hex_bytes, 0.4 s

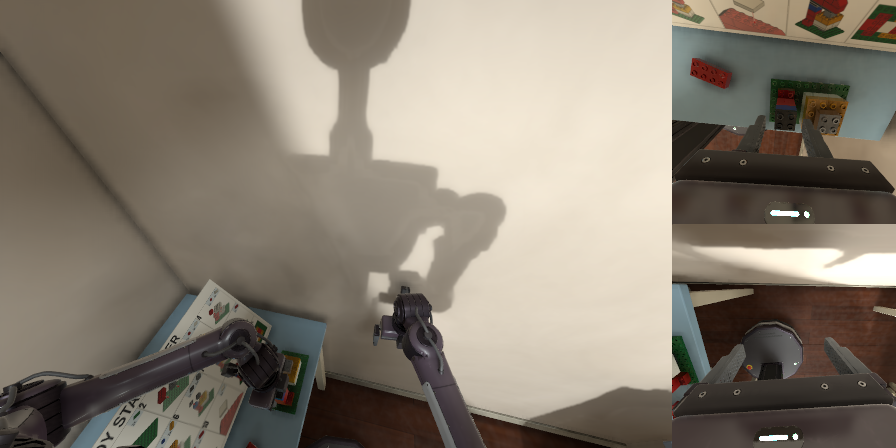R 177 724 267, 0 100 0, 99 0 -10, 110. L -162 760 161, 1 100 0, 18 0 98, 50. Base. Camera 871, 0 68 73, 100 0 0

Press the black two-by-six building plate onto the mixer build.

8008008008008008000009884097467F87FD7138C2800800800
